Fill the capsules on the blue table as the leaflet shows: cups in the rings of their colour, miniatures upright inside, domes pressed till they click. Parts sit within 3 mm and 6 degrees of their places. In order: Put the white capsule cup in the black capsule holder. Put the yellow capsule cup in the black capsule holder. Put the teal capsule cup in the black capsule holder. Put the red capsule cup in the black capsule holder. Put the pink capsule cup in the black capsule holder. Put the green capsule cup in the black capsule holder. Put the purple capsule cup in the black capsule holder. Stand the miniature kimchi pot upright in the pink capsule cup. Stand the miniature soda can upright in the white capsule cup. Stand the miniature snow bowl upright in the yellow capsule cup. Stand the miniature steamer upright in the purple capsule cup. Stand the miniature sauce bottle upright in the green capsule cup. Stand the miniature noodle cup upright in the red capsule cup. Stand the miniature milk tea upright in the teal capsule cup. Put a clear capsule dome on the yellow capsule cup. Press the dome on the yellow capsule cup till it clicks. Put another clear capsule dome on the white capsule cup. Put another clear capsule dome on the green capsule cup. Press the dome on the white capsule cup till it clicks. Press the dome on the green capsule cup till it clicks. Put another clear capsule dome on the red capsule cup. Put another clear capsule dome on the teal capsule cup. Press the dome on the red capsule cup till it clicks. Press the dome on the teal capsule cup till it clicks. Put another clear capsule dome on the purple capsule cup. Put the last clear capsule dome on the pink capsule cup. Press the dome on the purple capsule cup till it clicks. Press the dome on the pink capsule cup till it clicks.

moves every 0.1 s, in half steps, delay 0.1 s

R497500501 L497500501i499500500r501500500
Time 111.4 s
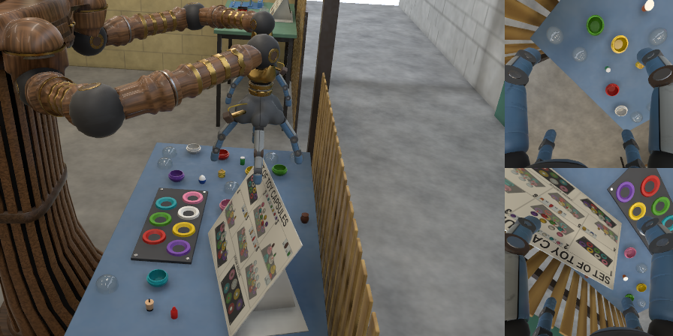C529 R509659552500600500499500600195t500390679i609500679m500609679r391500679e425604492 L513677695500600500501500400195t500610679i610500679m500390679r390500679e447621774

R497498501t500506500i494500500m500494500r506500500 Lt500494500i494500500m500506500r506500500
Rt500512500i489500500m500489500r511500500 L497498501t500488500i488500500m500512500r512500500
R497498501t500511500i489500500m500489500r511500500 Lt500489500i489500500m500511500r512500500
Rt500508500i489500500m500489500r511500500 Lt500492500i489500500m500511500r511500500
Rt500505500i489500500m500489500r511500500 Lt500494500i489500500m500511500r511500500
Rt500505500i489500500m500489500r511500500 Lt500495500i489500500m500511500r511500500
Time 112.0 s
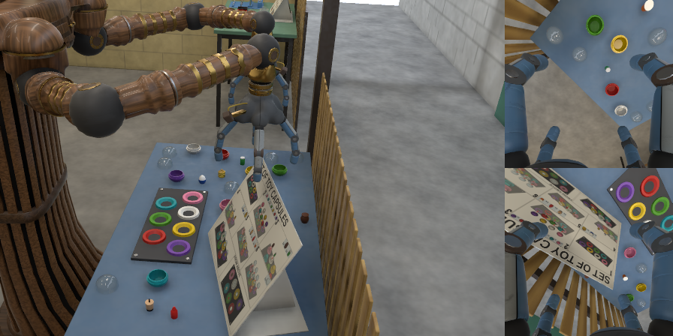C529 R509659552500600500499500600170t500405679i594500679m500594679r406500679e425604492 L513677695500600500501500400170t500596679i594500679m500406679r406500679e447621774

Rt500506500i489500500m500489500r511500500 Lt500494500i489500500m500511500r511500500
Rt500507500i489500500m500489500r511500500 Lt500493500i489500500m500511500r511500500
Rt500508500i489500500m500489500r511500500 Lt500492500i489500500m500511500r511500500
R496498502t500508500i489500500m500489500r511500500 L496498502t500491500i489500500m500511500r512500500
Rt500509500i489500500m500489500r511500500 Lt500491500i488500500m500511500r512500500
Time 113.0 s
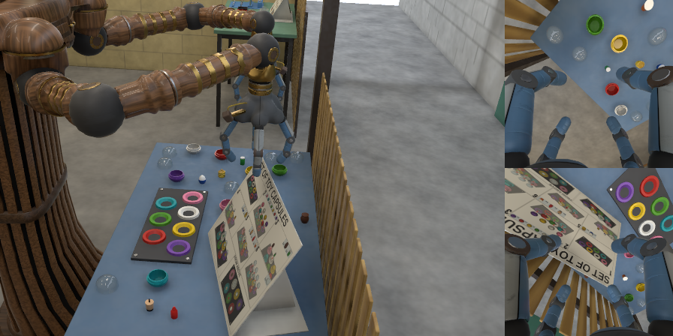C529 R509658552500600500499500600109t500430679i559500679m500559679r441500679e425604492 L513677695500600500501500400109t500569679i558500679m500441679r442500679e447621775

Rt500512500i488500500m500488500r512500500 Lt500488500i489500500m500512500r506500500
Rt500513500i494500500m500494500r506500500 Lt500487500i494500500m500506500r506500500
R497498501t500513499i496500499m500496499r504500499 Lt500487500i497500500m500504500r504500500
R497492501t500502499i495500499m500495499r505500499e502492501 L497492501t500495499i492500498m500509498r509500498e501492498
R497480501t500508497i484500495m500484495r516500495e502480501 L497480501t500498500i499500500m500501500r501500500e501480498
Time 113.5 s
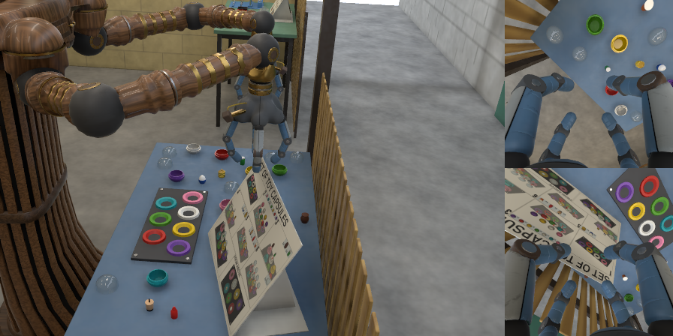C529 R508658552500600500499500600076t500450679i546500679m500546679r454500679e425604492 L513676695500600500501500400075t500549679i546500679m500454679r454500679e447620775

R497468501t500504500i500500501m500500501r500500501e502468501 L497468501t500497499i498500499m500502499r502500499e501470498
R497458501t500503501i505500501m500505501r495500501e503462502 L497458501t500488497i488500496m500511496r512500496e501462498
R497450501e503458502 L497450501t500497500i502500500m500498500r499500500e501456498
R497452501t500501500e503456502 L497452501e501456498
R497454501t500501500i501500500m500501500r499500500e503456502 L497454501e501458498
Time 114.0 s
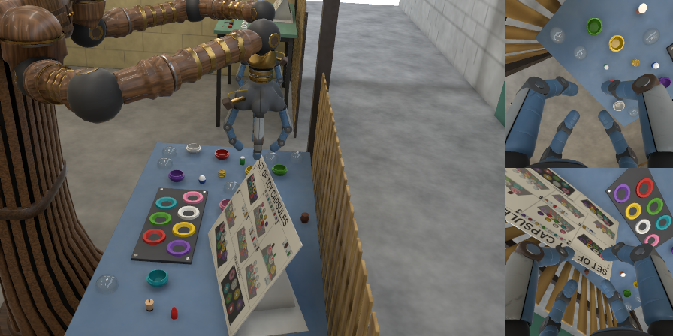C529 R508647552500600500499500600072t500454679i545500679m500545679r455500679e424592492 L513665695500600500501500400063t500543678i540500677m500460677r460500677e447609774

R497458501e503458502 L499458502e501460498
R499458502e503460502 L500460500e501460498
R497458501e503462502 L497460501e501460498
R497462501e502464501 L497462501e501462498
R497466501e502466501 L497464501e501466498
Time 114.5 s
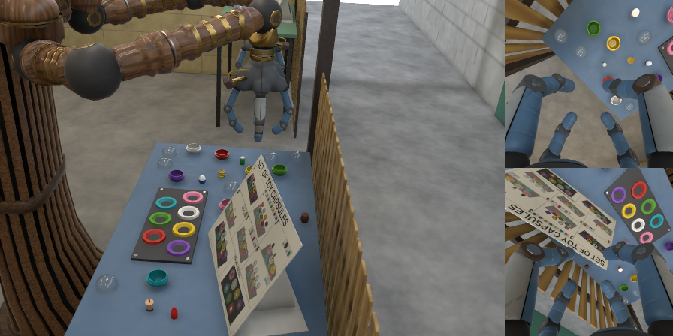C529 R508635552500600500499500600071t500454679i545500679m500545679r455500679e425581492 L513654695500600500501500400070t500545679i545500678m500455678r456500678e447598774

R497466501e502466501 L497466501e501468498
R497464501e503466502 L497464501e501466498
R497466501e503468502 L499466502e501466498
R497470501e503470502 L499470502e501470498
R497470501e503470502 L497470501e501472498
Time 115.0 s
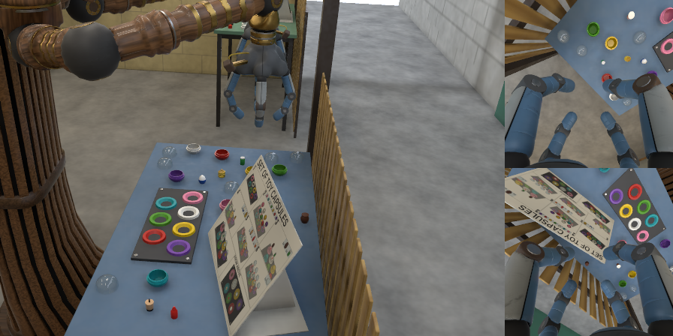C529 R508626552500600500499500600071t500454679i545500679m500545679r455500679e424572492 L513644695500600500501500400070t500545679i545500678m500455678r456500678e447589774

R497468501e504470501 L497470501e501472498
R497464501e503466499 L497466501e501466498
R497466501e503462499 L497466501e500462500
R497476501e503468499 L497474501e500468500
R497488501 L497488501
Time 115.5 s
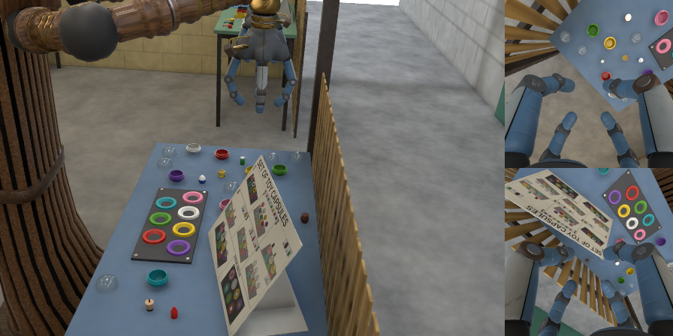C529 R508617552500600500499500600071t500454679i545500679m500545679r455500679e425562492 L513635695500600500501500400070t500545679i545500678m500455678r456500678e447579775

hold
hold
hold
hold
hold
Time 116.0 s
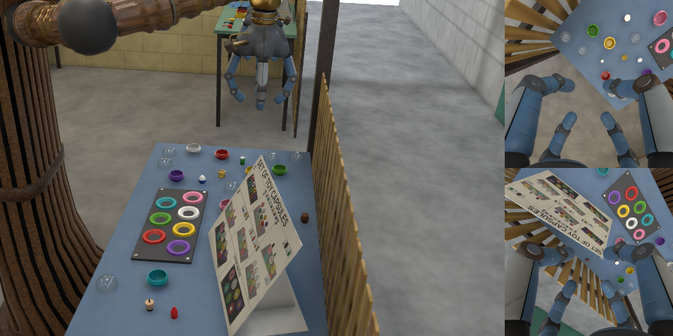C529 R508616552500600500499500600071t500454679i545500679m500545679r455500679e424562492 L513634695500600500501500400070t500545679i545500678m500455678r456500678e447579775

B500496499
B500485498
B499472496
B499460494
B498453493
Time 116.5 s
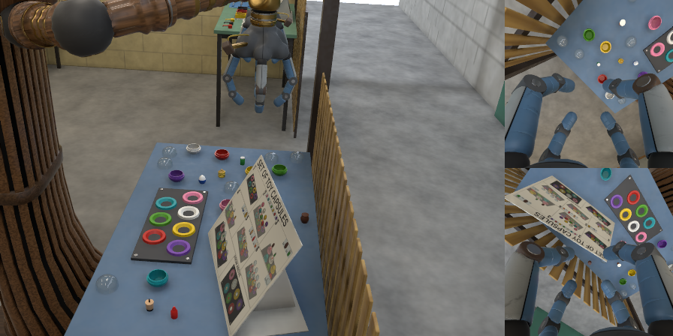C529 R507616539500600499500501600071t500455679i545500679m500545679r455500679e422562480 L514635683500600499499499400070t500545679i545500678m500455678r456500678e449579762

B498452493
B498456493
B499463494
B500474497
B500488499
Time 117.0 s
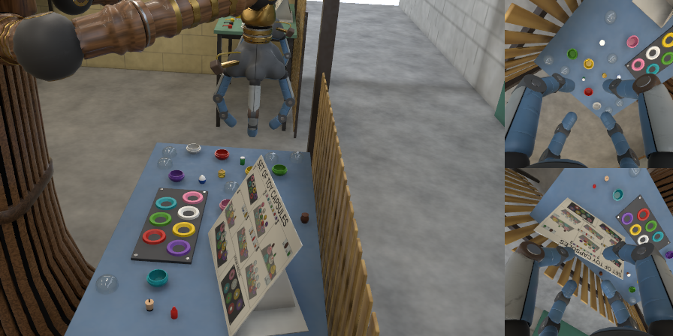C529 R504616512500600501503499600071t500454679i545500679m500545679r455500679e418562456 L513634655500600501497501400070t500545679i545500678m500455678r456500678e451579737

hold
hold
R497498505498500499500
hold
hold
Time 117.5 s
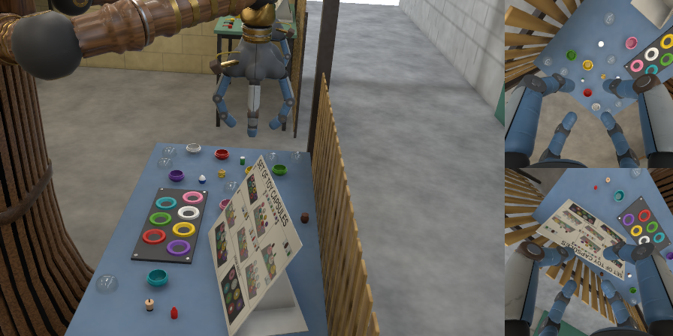C529 R504616513500600500503500600071t500455679i545500679m500545679r455500679e418562455 L514634656500600500497500400070t500545679i545500678m500455678r456500678e450579737

hold
hold
hold
L489510509500506500500
L477524516500514500500
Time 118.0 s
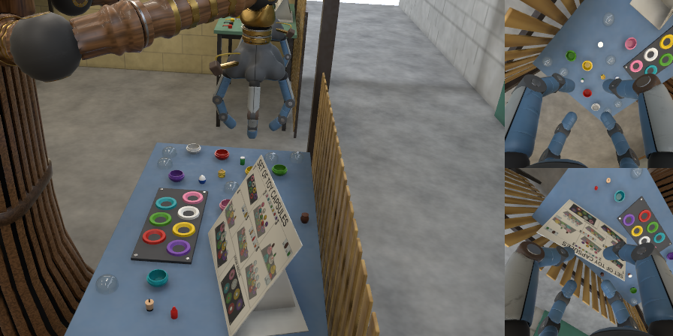C529 R504616512500600500503500600071t500455679i545500679m500545679r455500679e418562455 L513635656500600500495500400070t500545679i545500678m500455678r456500678e450580738

L461544529498520499500
L447558541498522499500
L437568549500524500500e447542556
L436572550500524500500e444538553
L436572550500524500500e440540551
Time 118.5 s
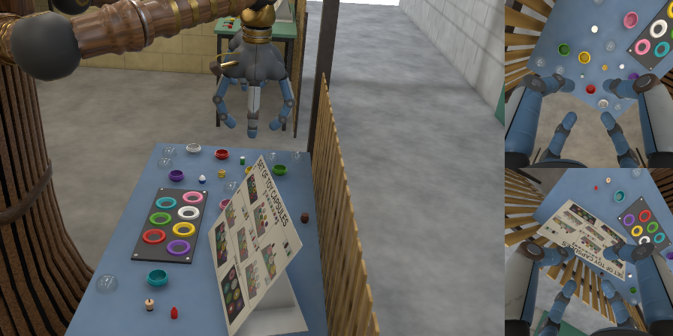C529 R504616512500600500503500600071t500455679i545500679m500545679r455500679e418562455 L499652667501600500474500403070t500545679i545500678m500455678r456500678e437590751

L434574549502524501500e437546549
L434572549500524500500e436540543
L434572549499524502500e432538543
L436572550501522503500e432536538
L436574550500522500500e427534535
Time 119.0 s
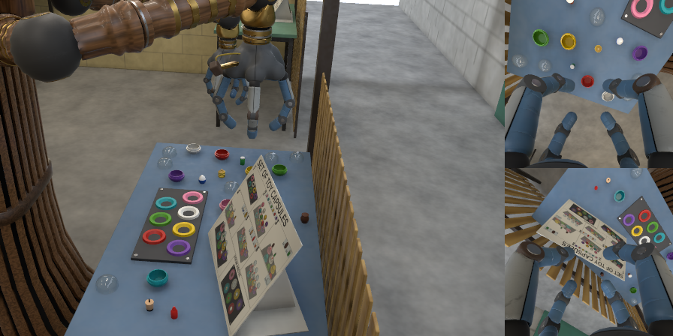C529 R504616512500600500503500600071t500455679i545500679m500545679r455500679e418562455 L481672681500600500452500412070t500545679i545500678m500455678r456500678e418601764

L434574549500524500500e423532534
L434572549500524500500e423526530
L437574549500522500500e422522529
L437576549502522501500
L439578546502524501500
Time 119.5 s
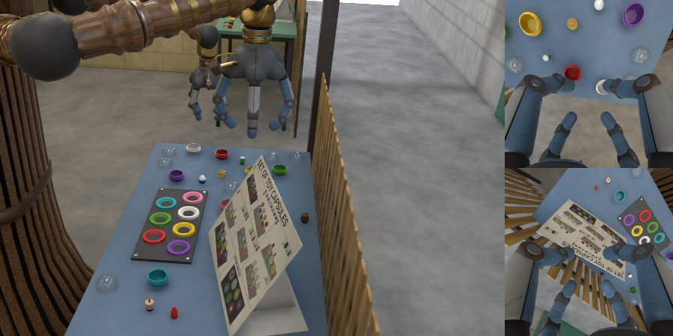C529 R504616512500600500503500600071t500455679i545500679m500545679r455500679e418562455 L464693695500600500434500425070t500545679i545500678m500455678r456500678e396609772

L444580542500524500500
L453580536500524500500e447516510
L463574528500522500500e466512503
L479556517500520500500e486510500
L489536505500516500500
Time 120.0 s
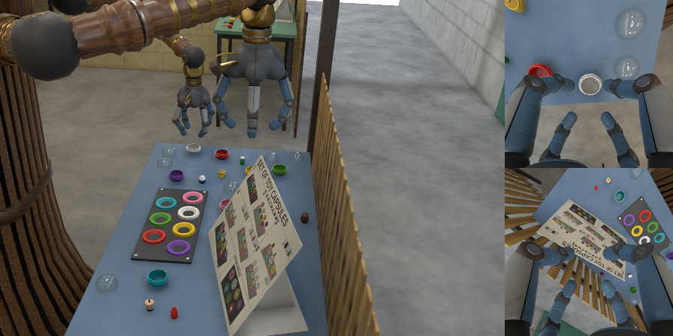C529 R504616512500600500503500600071t500455679i545500679m500545679r455500679e418562455 L453714703500600500419500442070t500545679i545500678m500455678r456500678e383613775

L496516499500508500500
hold
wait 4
L500500500
hold
L498500499
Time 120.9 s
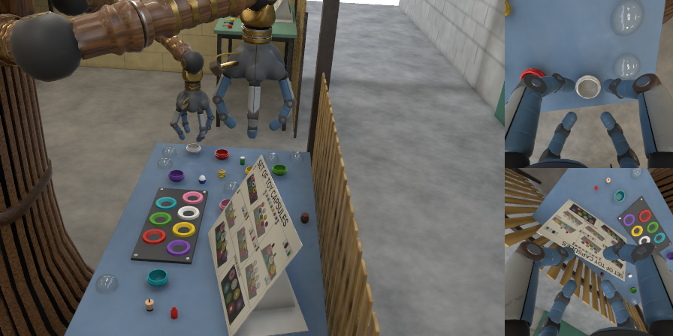C529 R504616512500600500503500600071t500455679i545500679m500545679r455500679e418562455 L453716703500600500417500445070t500545679i545500678m500455678r456500678e383614774

hold
hold
R488514499 L498518499
R477530501500502500500 L499536497
R463554501 L499548497
R450574502500502500500e469538474 L498550499t500497500i498500500m500502500r502500500
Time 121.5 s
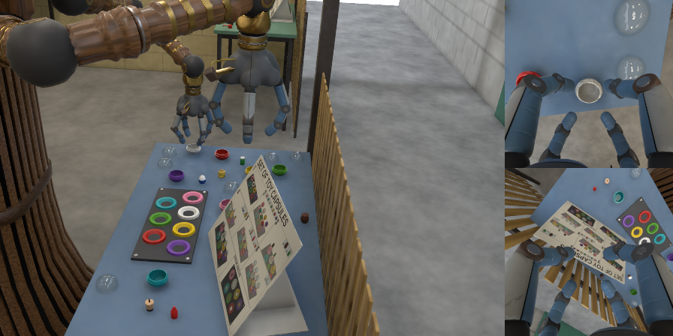C529 R500623512500600500504500600071t500455679i545500679m500545679r455500679e415566453 L453723703500600500417499445070t500545679i545500678m500455678r456500678e384618773

R440588502e463542472 L497542498t500492500i493500500m500507500r507500500
R437590503500502500500e462544474 L496528499t500488500i489500500m500511500r511500500
R437592503e463548477 L498514499t500489500i489500500m500511500r511500500
R437592503502502501500e463548479 L500506500t500495500i494500500m500506500r504500500
R437592503 Lt500499500i499500500m500501500
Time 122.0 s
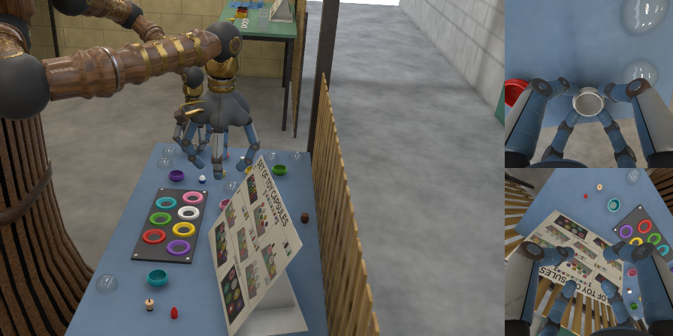C529 R483649513500600500506500600071t500455679i545500679m500545679r455500679e404579446 L453729703500600500417500445051t500534680i535500679m500464679r464500679e384623772

R439590504500502500500 Lt500496498i496500498m500506498r506500498
R439590504500502500500 Lt500492497i491500496m500510496r510500496
R439592504500502500500e462550488 L499500502t500491496i489500495m500513495r513500495
R438592501500502500500e459546489 L497488501r512500495
R439592504500502500500e461546490 L498470499500502500500m500512495
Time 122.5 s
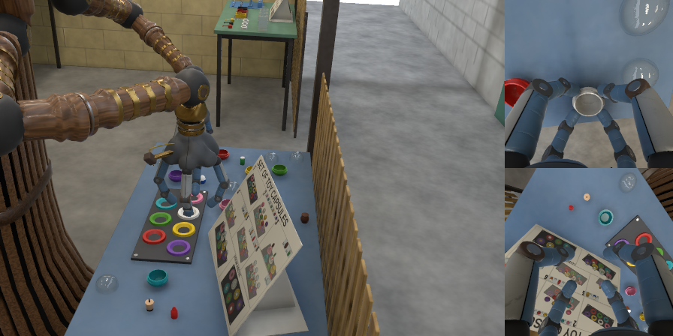C529 R467674514500600500507500600071t500454679i545500679m500545679r455500679e393593441 L453728703500600500417500445049t500533679i534500678m500465679r465500679e384621772

R439592504500504500500 L498438489500512500500e515462510
R440590502 L501414474500522500500e529442511
R443594502500502500500 L502418448500528500500e552452499
R447596502500502500500 L503432422500532500500e571470489
R457592502 L503452405500534500500e590488472
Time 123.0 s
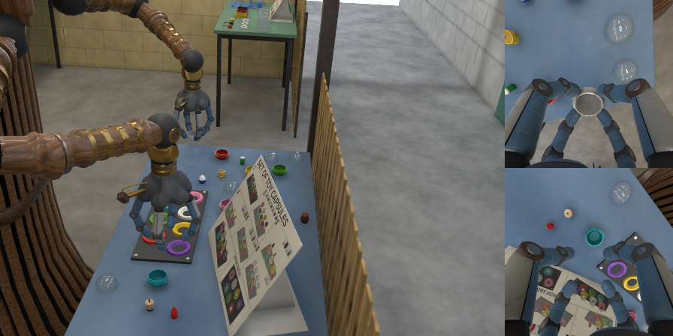C529 R451701515500600500510500600071t500454679i545500679m500545679r455500679e382608441 L454709692501600500407500464049t500533679i534500678m500465679r465500679e394611773

R467582502500502500500 L504472396500534500500e601502460
R480560501 L506486390499536502500e606514449
R490538500500502500500 L504496389499536502500e607518440
R494518501 L504500389500534500500e604518434
L503500390500534500500e600518426
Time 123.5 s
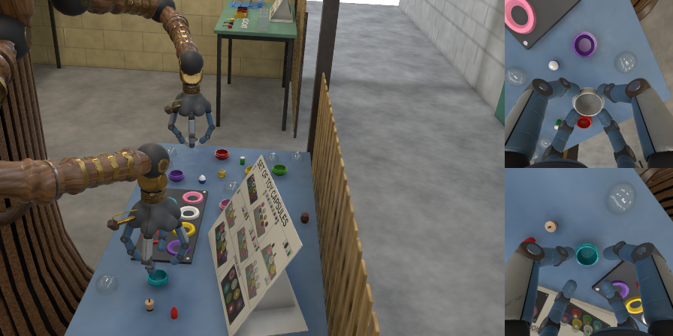C529 R446716515499600500511500599071t500454679i545500679m500545679r455500679e379616442 L455705662500600500400500497049t500533679i534500678m500465679r465500679e423613758

L503500390498534499500e594518417
L505502391498534499500e589514413
L505502391498534499500
L503502390500534500500
L503502390498534499500e571508401
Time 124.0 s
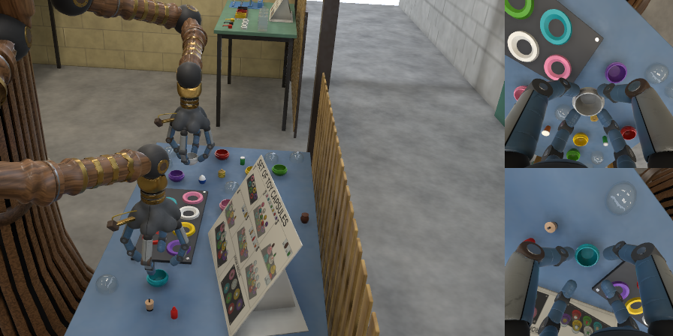C529 R446716515500600500511500599071t500454679i545500679m500545679r455500679e379616442 L457705631500600501404500530049t500533679i534500678m500465679r465500679e448618732

L505502391498534499500e563506398
L505504391498534499500e556506395
L504510393497534501500e548504395
L504520403497534501500
L503526419498534499500
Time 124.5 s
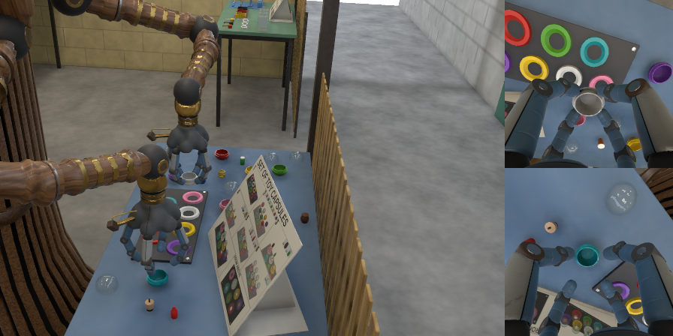C529 R446716515500600500511500599071t500454679i545500679m500545679r455500679e379616442 L459708601499600501420499559049t500533679i534500678m500465679r465500679e463619703

L501528450498530499500
L500524478498524499500i490500496m499512495
L501514496
L499504502
L498500503498500499500
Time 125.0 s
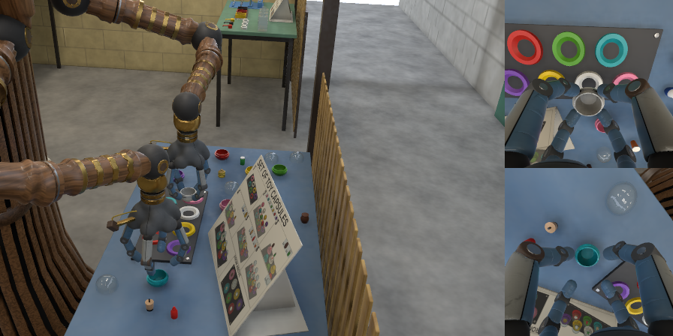C529 R446716515500600500511500599071t500454679i545500679m500545679r455500679e379616442 L459713593500600500431499572049t500533679i534500678m500465679r465500679e465621694

hold
L499500502
hold
L499508502
L499522502e499504497
L499534502
